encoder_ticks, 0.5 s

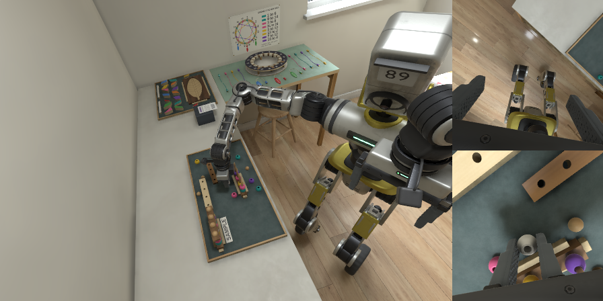R joints 101 74 -119 101 -90 71 -107, 402 -399 43, 0 0 -100, -73 -68 0, 24. L joints 157 20 -126 77 -31 103 -137, 382 130 466, 0 0 -100, 0 -100 0, 110. Torso joints 382. Base. Camera 719 132 891, -38 -58 -72, -73 66 -15
3197,2889,692,3198,1020,2858,833,24,3837,2278,613,2922,1696,3220,485,110,382,0,0,2048

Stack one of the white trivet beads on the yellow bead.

3358,2921,741,3261,1085,3051,1073,17,3836,2277,614,2919,1696,3222,484,110,381,0,0,2048
